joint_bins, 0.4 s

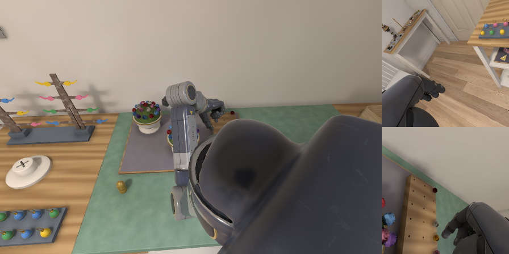R joints 32 31 16 106 -50 -102 7, 260 -574 164, -36 -10 -93, 5 -99 9, 17, tips 15 24 124, 16 69 125, 6 43 74, -10 40 66, -22 39 59. L joints 83 72 -46 100 73 -98 3, 422 443 294, 0 0 -100, -100 0 0, 96, tips 15 12 123, 21 -106 124, 4 -106 125, -13 -107 122, -28 -104 102. Torso joints 532. Base. Head -60 43. Camera 74 -71 639, 36 -63 -68, -87 -50 0

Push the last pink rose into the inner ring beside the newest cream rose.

164 118 163 128 170 155 116 47 128 128 128 128 128 128 128 128 128 128 128 128 128 128 128 128 128 128 128 128 128 128 255 128 128 128 128 128 128 128 128 128 128 128 128 128 128 128 128 128 128 128 128 128
